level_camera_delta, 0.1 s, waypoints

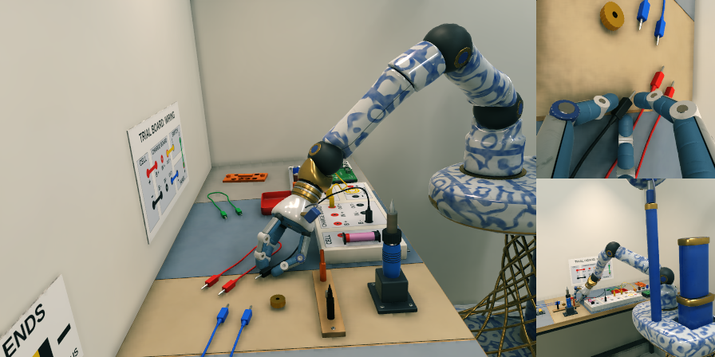R -34 414 719, -54 70 -47, -84 -37 41, 22, tips 0 -18 146, 17 10 147, -17 10 147. Base. Camera 1234, -3 31 95, 100 8 0

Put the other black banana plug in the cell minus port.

R499499501501500500502t500497501i500500500m499500501 B500500500
